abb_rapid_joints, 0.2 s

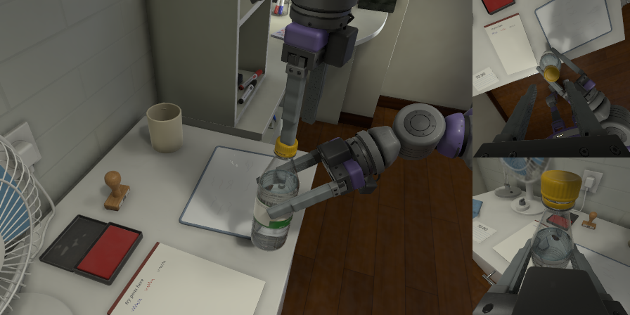R joints -1 10 134 57 31 -65, 532 -59 148, 79 46 -41, 50 -87 0, 57. L joints -25 27 69 -4 81 -170, 505 -60 290, 2 -1 -100, -27 -96 0, 50. Torso joints 275. Camera 460 349 564, 23 -73 -64, -95 -32 3
T_ROB_R: MoveAbsJ [-1.4,10.2,134.4,56.9,31.5,-65.1], vmax, fine, tool0;
T_ROB_R: g_MoveTo 57.0;
T_ROB_L: MoveAbsJ [-25.1,27.3,68.9,-3.7,81.3,-170.2], vmax, fine, tool0;
T_ROB_L: g_MoveTo 49.7;
Set_torso [274.7];

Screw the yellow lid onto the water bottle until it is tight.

T_ROB_R: MoveAbsJ [-0.7,11.4,133.6,57.5,32.0,-65.9], vmax, fine, tool0;
T_ROB_R: g_MoveTo 51.5;
T_ROB_L: MoveAbsJ [-25.4,19.1,70.7,-3.8,81.3,-169.9], vmax, fine, tool0;
